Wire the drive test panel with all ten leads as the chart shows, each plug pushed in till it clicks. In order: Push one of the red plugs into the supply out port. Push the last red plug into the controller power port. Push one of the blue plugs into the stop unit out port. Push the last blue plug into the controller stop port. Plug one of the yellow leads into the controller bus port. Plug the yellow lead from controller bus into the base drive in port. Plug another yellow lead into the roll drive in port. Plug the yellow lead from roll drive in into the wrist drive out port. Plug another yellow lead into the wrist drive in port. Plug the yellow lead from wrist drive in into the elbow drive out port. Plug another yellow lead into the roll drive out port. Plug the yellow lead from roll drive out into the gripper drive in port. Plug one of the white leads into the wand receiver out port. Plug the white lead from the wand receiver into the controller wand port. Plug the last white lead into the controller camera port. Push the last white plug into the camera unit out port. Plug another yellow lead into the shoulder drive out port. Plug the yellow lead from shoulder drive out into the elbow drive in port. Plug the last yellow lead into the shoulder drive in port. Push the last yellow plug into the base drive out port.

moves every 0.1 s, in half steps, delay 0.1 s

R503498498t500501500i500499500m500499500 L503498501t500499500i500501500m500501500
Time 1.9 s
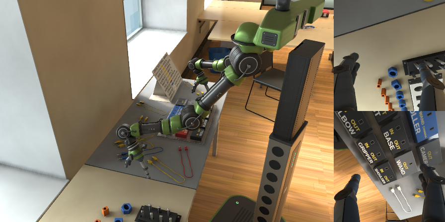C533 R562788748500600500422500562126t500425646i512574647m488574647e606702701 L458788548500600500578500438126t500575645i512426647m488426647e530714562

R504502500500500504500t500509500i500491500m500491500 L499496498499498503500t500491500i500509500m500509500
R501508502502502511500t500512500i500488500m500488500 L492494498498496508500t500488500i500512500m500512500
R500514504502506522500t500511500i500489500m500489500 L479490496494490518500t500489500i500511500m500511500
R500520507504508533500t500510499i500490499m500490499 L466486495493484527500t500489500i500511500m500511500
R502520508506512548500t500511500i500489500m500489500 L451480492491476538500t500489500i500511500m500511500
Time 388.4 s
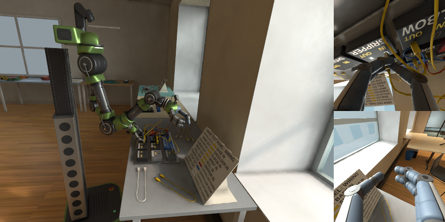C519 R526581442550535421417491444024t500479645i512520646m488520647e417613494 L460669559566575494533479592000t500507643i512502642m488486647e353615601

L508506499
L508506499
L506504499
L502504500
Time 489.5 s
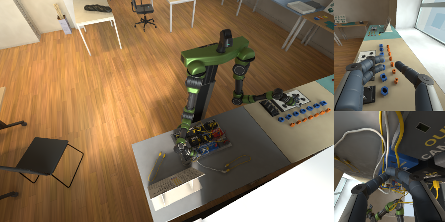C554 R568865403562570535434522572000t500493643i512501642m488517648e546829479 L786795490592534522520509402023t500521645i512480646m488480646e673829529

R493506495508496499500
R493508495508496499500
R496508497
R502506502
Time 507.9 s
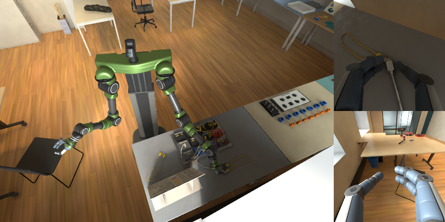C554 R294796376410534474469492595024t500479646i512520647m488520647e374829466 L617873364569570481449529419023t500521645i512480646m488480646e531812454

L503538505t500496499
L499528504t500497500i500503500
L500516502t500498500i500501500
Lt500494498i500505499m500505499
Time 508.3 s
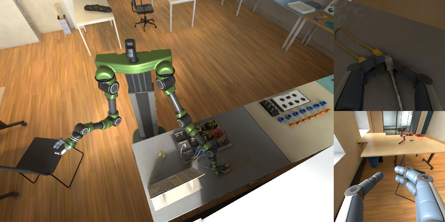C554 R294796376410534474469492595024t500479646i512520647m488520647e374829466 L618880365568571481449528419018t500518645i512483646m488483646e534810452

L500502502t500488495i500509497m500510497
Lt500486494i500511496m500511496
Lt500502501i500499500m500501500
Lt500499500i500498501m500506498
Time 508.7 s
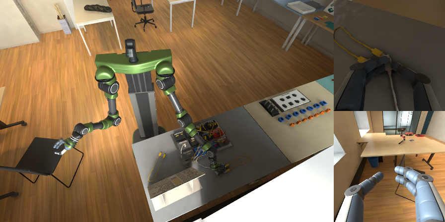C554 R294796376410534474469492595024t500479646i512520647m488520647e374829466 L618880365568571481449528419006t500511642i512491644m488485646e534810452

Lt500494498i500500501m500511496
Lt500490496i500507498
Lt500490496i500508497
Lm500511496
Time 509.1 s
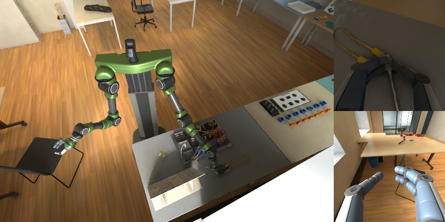C554 R294796376410534474469492595024t500479646i512520647m488520647e374829466 L618880365568571481449528419006t500511643i512491644m488486646e534810452

Lt500491497i500502500m500513496
Li500499501m500514495
hold
Lt500490496i500500501m500515494
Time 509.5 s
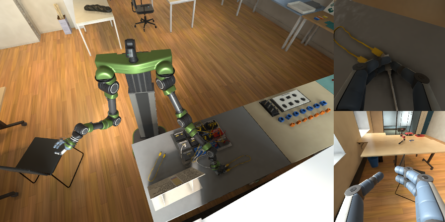C554 R294796376410534474469492595024t500479646i512520647m488520647e374829466 L618880365568571481449528419004t500510643i512494643m488485646e534810452

Lt500487495i500502500m500518493
L498492502t500480489i500509496m500524488
L498484502t500479488i500510495m500526487
L500466502t500479488i500509496m500527487
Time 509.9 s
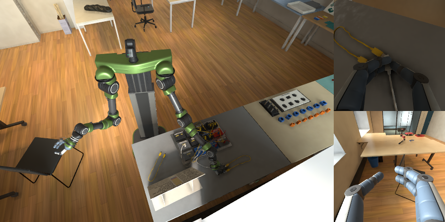C554 R294796376410534474469492595024t500479646i512520647m488520647e374829466 L618880365568571481449528419001t500509643i512498642m488485647e534810452

L500446502500498500500t500481490i500508496
L495426505501498504500t500482491i500507497
L487414508502496510500
L472412514505492519500
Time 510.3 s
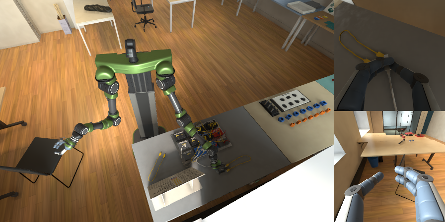C554 R294796376410534474469492595024t500479646i512520647m488520647e374829466 L617872365567571482449528419000t500508642i512501641m488484647e533811453

L456416522508488529500
L437432529510482542500
L424446537510478552500
L415458542511476560500
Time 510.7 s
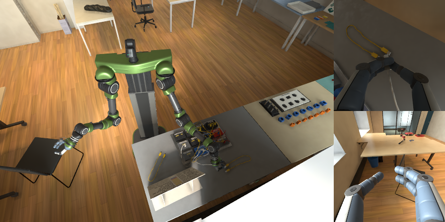C554 R294796376410534474469492595024t500479646i512520647m488520647e374829466 L610860368556582488450522416000t500508642i512501641m488484647e531813455

L410464545510476564500m500529486
L408466545508476566500
L408466547506474568500
L408468547502474567500
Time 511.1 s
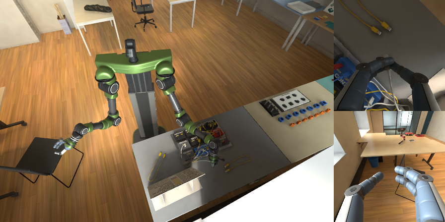C554 R294796376410534474469492595024t500479646i512520647m488520647e374829466 L596855375527596498456510411000t500508642i512501641m488484647e532813455

L408470549500474567500
L408470549498474566500
L408470549496474568500
L407472551494474568500
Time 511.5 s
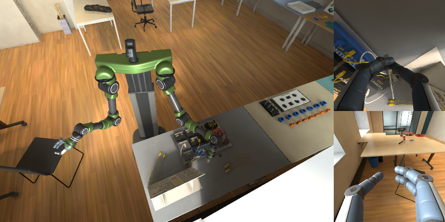C554 R294796376410534474469492595024t500479646i512520647m488520647e374829466 L581850382492600499467497405000t500508642i512501641m488484647e532815459

L405474550492476568500
L405474550490476567500
L407478551488476565500t500483492m500530485
L414490546487478559500
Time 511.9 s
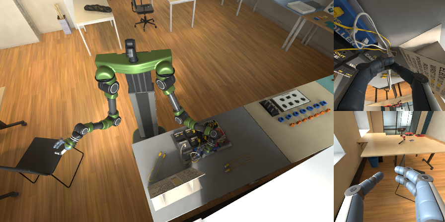C554 R294796376410534474469492595024t500479646i512520647m488520647e374829466 L565846390458590491484483403000t500508642i512501641m488484647e529819466

L425508541486480551500
L443536530490484539500
L460562522492488527500
L476580513
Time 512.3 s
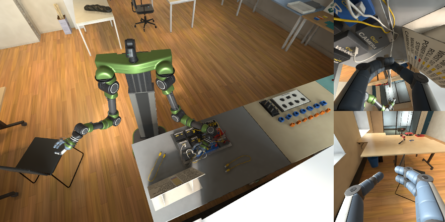C554 R294796377410534474469492595024t500479646i512520647m488520647e374829466 L554848395438576480500475403000t500508643i512501641m488485647e522824475

L487584508497498508500
L495572505
L499554504
L500532502
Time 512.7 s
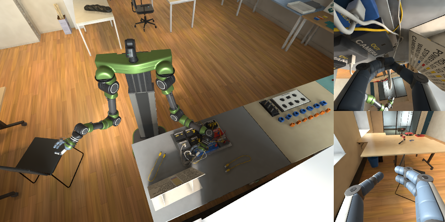C554 R294796376410534474469492595024t500479646i512520647m488520647e374829466 L551860396434572478503473404000t500508643i512501641m488485647e519826478

hold
hold
hold
Lm500530484
hold
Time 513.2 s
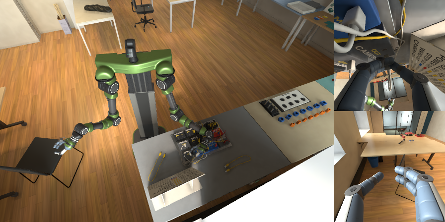C554 R294796376410534474469492595024t500479646i512520647m488520647e374829466 L551863396435572478503473404000t500508643i512501641m488485647e519826478

hold
L502502502502502502500
L504506503502504502500
L508512501503508505500
L510516501503510507500
L510516501503510507500
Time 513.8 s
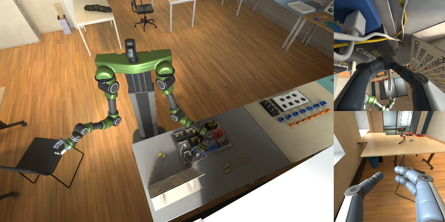C554 R294796376410534474469492595024t500479646i512520647m488520647e374829466 L552864396433572481501475403000t500508643i512501641m488485647e520826477

L508514501503508507500
L502510502
L494508501
L490506500t500483492m500531483
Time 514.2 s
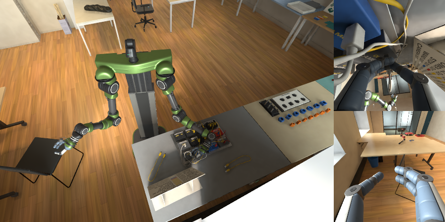C554 R294796376410534474469492595024t500479646i512520647m488520647e374829466 L553867396430569485498476403000t500508643i512501641m488485647e524824474

L488504500
L488502500
L490502500
L494504501
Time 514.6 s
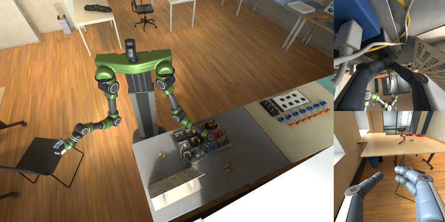C554 R294796376410534474469492595024t500479646i512520647m488520647e374829466 L551868396430569485498476403000t500509643i512502641m488485647e523824474

L498504502
L500504502
L502504502
hold
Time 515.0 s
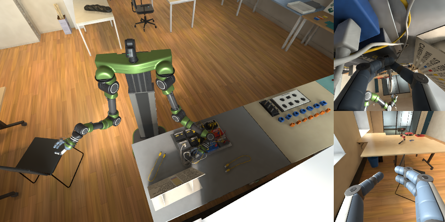C554 R294796376410534474469492595024t500479646i512520647m488520647e374829466 L551868396430569485498476403000t500509643i512502641m488485646e523824475

hold
hold
L500504502
L500510502
L500516502
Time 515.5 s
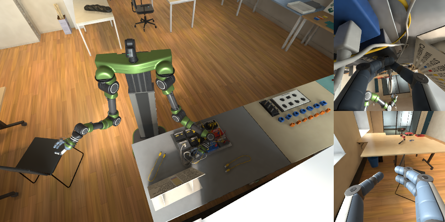C554 R294796376410534474469492595024t500479646i512520647m488520647e374829466 L551869396430569485498476403000t500509643i512502641m488485646e523824474

L498520502500502500500
L498520502
L496520501
L496520501
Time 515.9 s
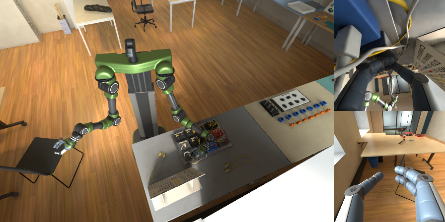C554 R294796377410534474469492595024t500479646i512520647m488520647e374829466 L551870396429569485497476403000t500509643i512502641m488486646e524823474

hold
L496516501
hold
Lt500477487i500506497m500524490
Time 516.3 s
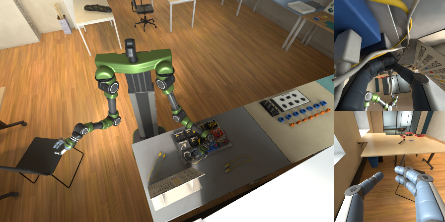C554 R294796377410534474469492595024t500479646i512520647m488520647e374829466 L551871396429569485497476403000t500509643i512502641m488486646e524823474

L496516501
hold
hold
L498502502t500479488
L496504501t500485493i500500499m500519493
